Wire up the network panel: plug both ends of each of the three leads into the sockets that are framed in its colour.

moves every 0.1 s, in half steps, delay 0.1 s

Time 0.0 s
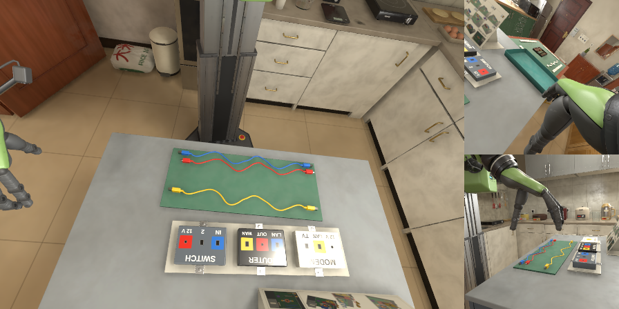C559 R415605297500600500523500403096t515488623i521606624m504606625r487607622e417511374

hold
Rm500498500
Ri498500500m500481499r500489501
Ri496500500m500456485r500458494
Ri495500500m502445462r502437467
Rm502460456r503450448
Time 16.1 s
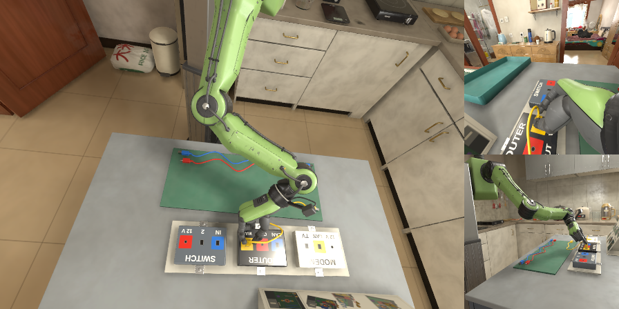C559 R535647275499580440400501503004t517533624i518560626m506545563r490543556e504597346

Ri498500500m500498507r500499505
Rm500498508r500499505
Rt499504500i499495500m500500507r500498507
Rt499505500i500493500
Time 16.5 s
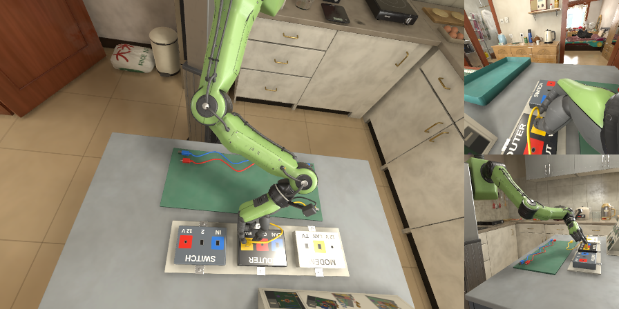C559 R535647275499580440400501503002t516534624i516560626m506543572r490541562e504597346

R500498500t499505500i500493500
Rt500505500i501493499r500500501
Rt500500499i501492498
Rt501506498i502491497
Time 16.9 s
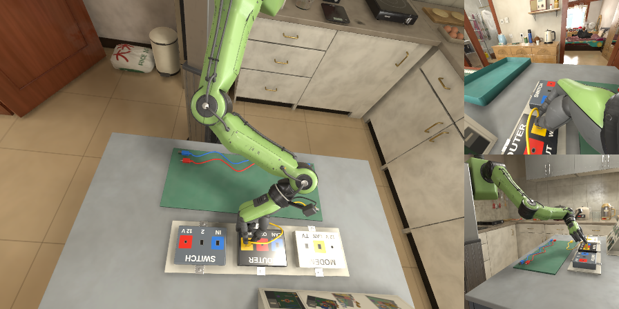C559 R535647275499580440400501503000t515536625i516554626m506544574r490540566e504597346

Rt501517494i503482493m500500498r500501498
Rt503527490i505475488m500500497r500500497
Rt503529488i505472486m500500497r500500497
Rm500500497r500500497
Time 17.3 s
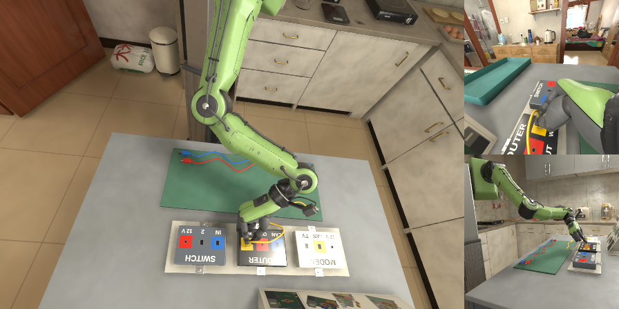C559 R535647275499580440400501503000t515537625i516552626m506544571r490540563e504597346

Rm500500497r500500497
Rm500500497r500500497
R500500500m500500497r500500497
R499506497m500500497r500501497
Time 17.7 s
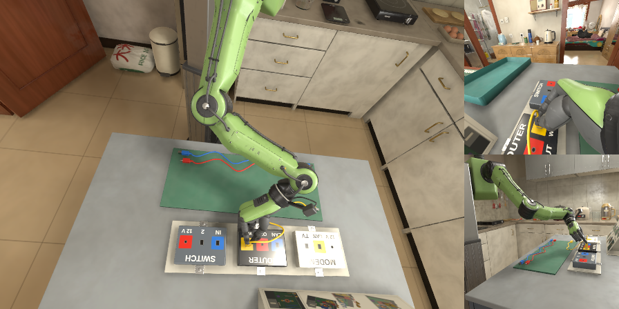C559 R535647275499580440400501503000t515537625i517552626m506544568r490540560e504597346

R499512497501500498500t502521492i503480491m500500497r500501497
R498516499t502518494i503483493m500500497
R497520501t502520492i503480491r500501498
R497522498503500499500t502523491i504478490m500501498
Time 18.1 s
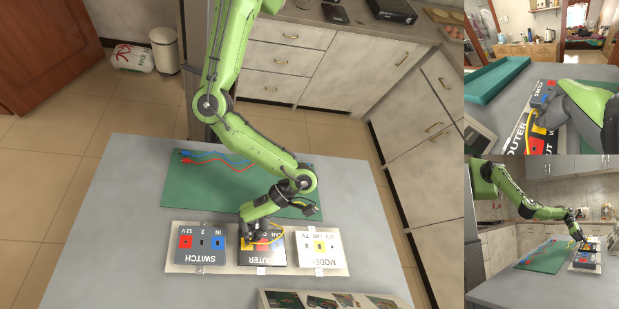C559 R535648275500580440400502503000t516537625i516552626m506544564r490542557e504598346

R497522498t502525490i505476489r500502499
R501520498t501522491i504478490
R501522498503498499500t501523491m500500501r500500501
Ri504477489
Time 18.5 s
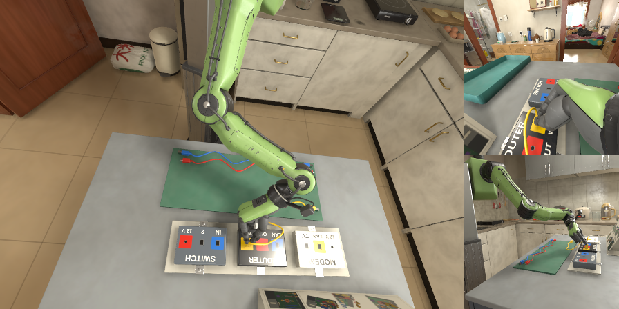C559 R535649276500580441400503503000t516537625i517551626m506545563r490543556e504598347

R498520499t502525490i505476489
Rt501526489i504475488
R499518495t502527488i505474487m500500499
Rt501525489i504476488r500501499
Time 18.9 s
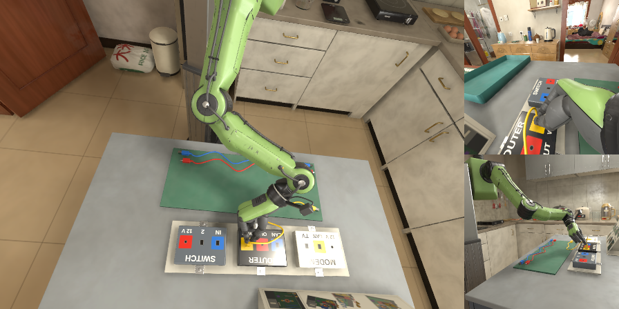C559 R535649276501580440400503503000t516537625i517550625m506545564r490542557e504598347

Rt500520493i503481492
Rt500514496i502487495m500500502r500500501
Rt499508498i500492497m500500503r500499503
Rt499509497i501491497m500499504r500498504
R500510496502500501500
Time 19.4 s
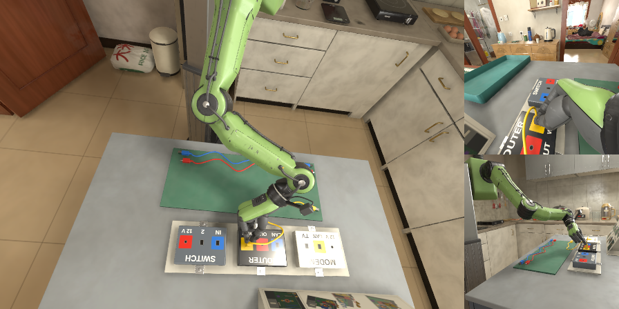C559 R535649276501580440400503503000t516538625i517551625m506544565r490542558e504598347

R500502500501500503500t500510497m500499503r500499503
R500496500
R500494500
Rt500510497m500500501
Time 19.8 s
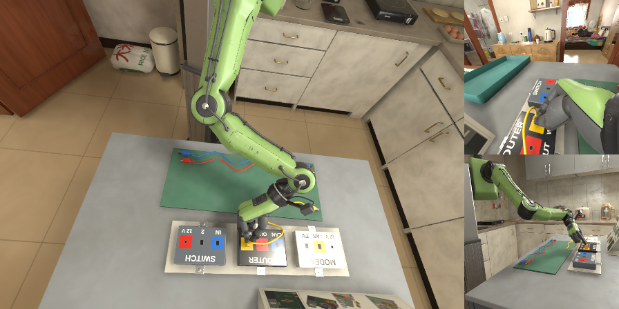C559 R535648276500581441400501503000t516538625i517551625m506543569r490541561e503598347

hold
R502498497500500500500t501508498i502492497
R502500497t501509497i501491496
R501500498t501508498i501491497m500501499r500500499
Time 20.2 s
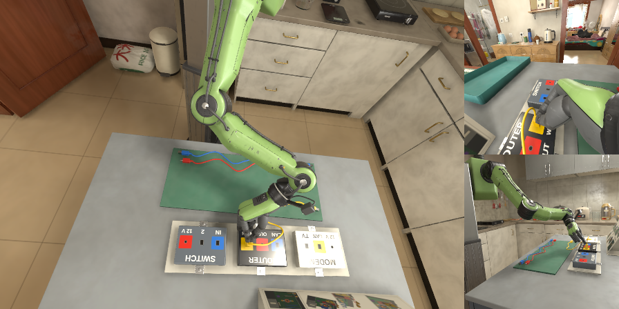C559 R535648276499581441400501503000t515541624i518550625m506543569r490541562e503598347

Rt501507498i501492497
Rt502504499i501496499m500500501r500500501
R499502502t501497500i499504500m500499504r500499503
Rt501492500i498510500m500500505r500499505
R499500502i499511500m500500504
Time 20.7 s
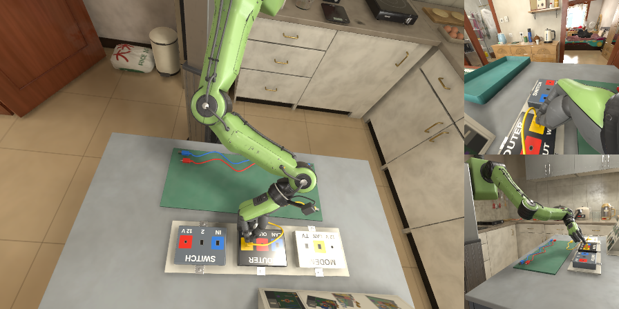C559 R535648276499581441400501503000t514538624i517552626m506543571r490540563e503598347

R501496510i499508499
R503490518499500502500
R502490527
R501492529
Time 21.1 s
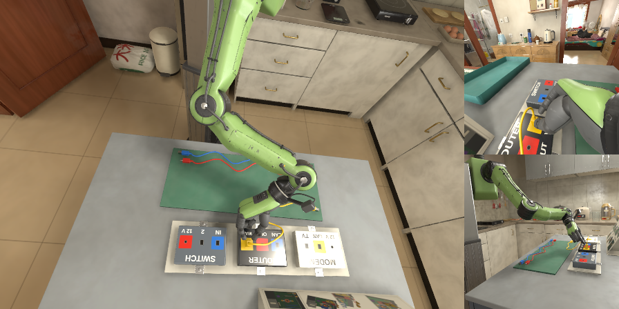C559 R535647278499580441400501503004t515533624i516561625m506544574r490540566e502598347

R500496519
hold
hold
R503490507501488503500t500495500i499505500
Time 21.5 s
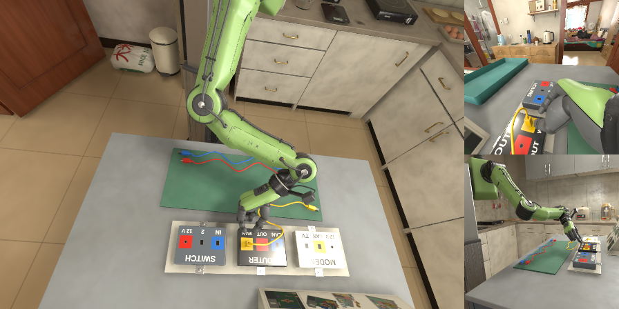C559 R535646282499580440400500503004t515533624i516561625m506544574r490540566e501598348

R509478517503474507500
R522462530504456509500
R542452539505444510500
R565444546507440509500
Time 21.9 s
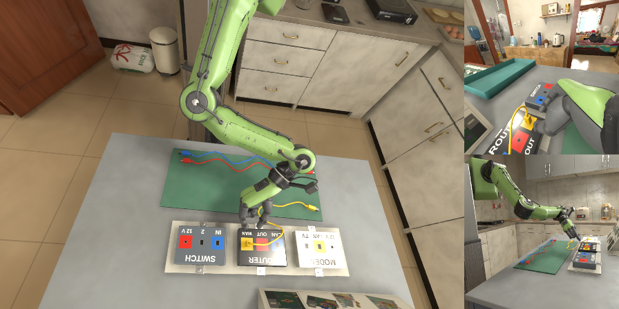C559 R539640286508582443402496480011t515528624i515565625m506544574r490540566e493594348

R582440550509440505500
R590440552508440502500
R594444554506442501500
R596450553505442499500
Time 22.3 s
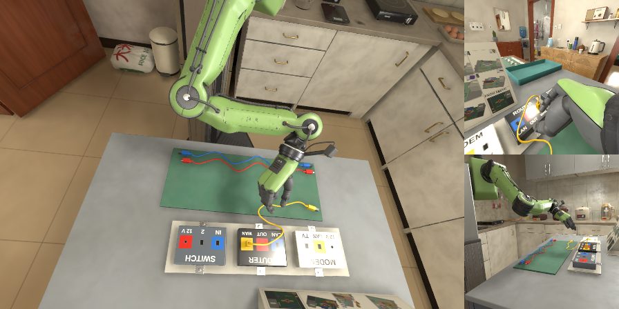C559 R554630296526585454417494444011t515528624i515565625m506544574r490540566e491592346

R598458550504442498500
R589476542502444501500
R577494530501448503500
R555514517500460504500
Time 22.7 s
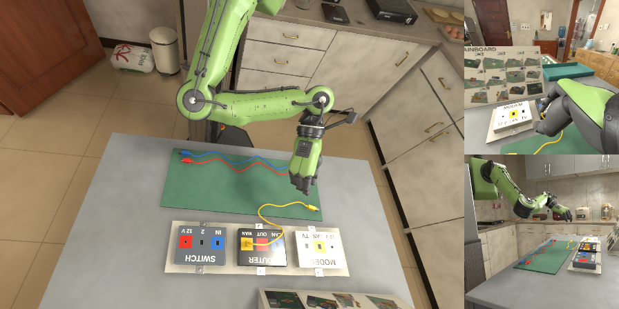C559 R576621307542586473451496413011t515528624i515565625m506544574r490540566e496597349

R534522506500472504500
R515516502498484503500
hold
R500502500
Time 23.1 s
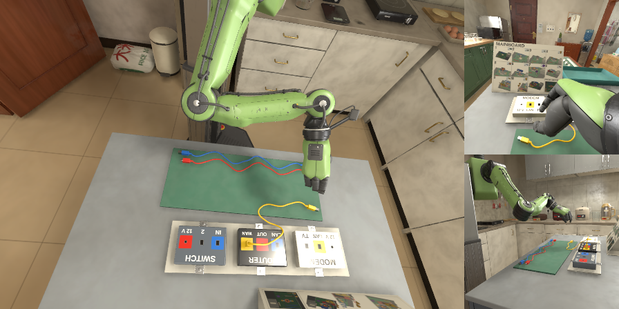C559 R583624309544587480468495405011t515528624i515565625m506544574r490540566e497599350

hold
R500502500
R499508502e500510500
R499522502e500524500
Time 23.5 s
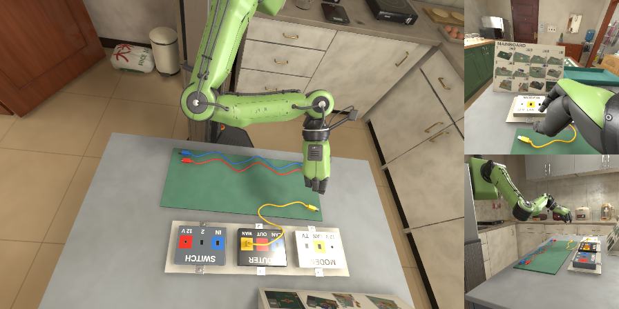C559 R583625309544587480468495405011t515528624i515565625m506544574r490540566e497599350

R500536500e502538501
R502546501e501544503
R502556501e500550504
R502560501e500550504
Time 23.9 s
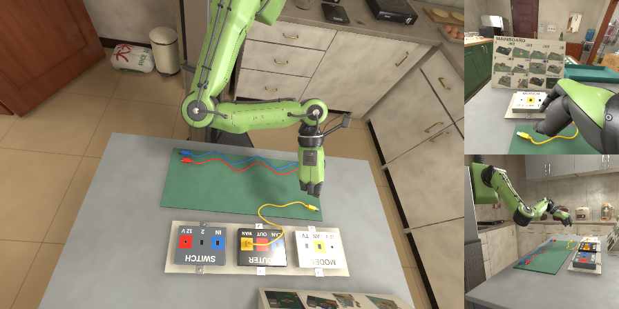C559 R582634309544587480468495405011t515528624i515565625m506544574r490540566e496609350

R502554501e501548503
R502548501e500546500
R502544501e500546500
R502544501e500546500
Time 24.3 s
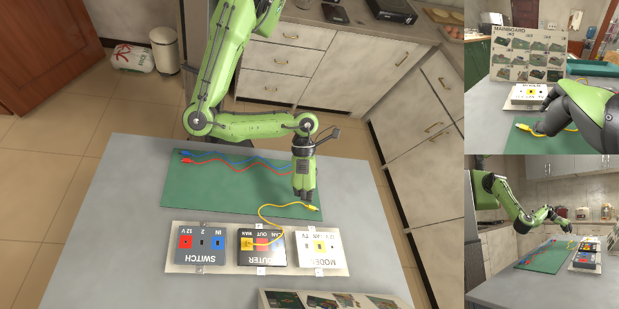C559 R582645309545587481468495405011t515528624i515565625m506544574r490540566e496619351

R502546501e500546500
R499542502e500546500
R499532502e502540497
R502516501
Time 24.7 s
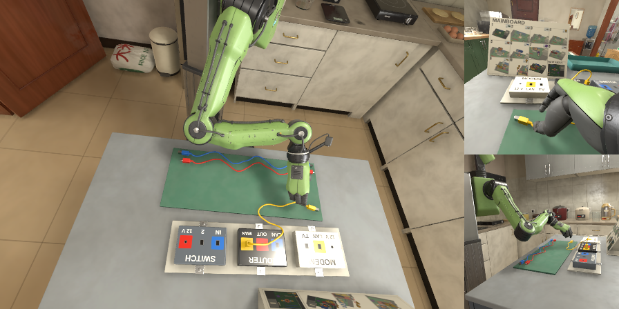C559 R582653309544587480468495405011t515528624i515565625m506544574r490540566e496628350

R502504501500500500500
hold
hold
hold
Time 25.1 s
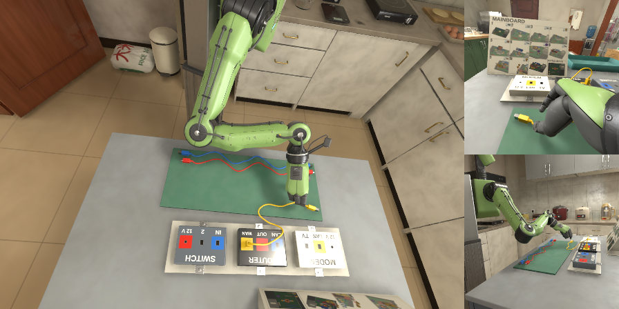C559 R583654309544587480468495405011t515528624i515565625m506544574r490540566e497629350

R513506494501500498500
R527512486504498498500
R534520483505498499500
R534524483505498499500
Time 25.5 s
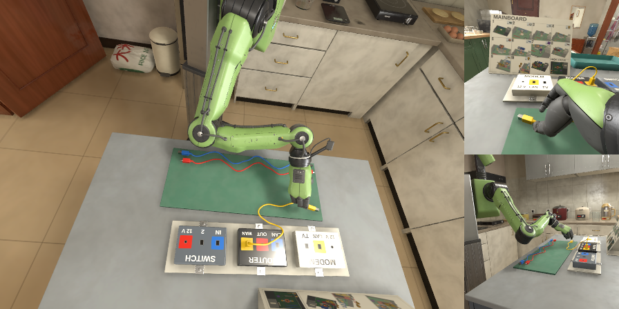C559 R587656307545587482469497405011t515528624i515565625m506544574r490540566e501632352

R524528487505498499500
R515528490504498500500
R505524496
R501516498503500499500
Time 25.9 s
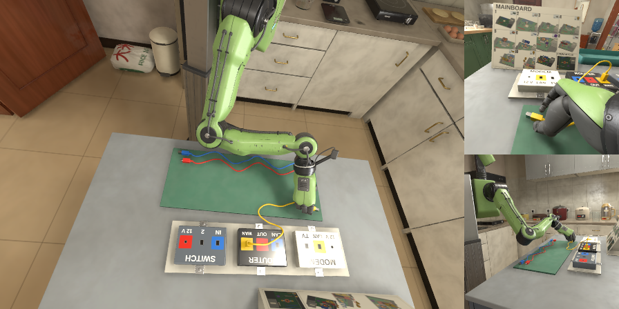C559 R591662305546588486470500405011t515528624i515565625m506544574r490540566e505635354

hold
hold
hold
hold
hold
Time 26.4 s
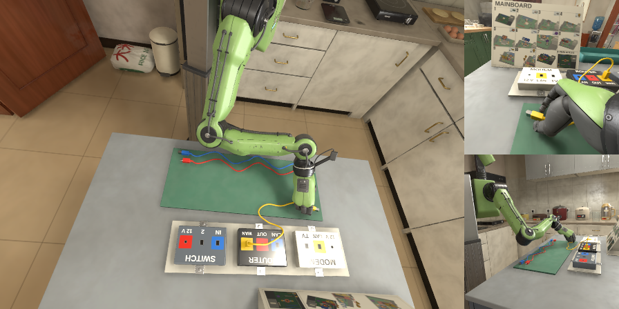C559 R591663305546588486470501405011t515528624i515565625m506543574r490540566e505635354

Ri500501501
hold
hold
hold
hold
Ri500502500
hold
hold
R500502500i499502500
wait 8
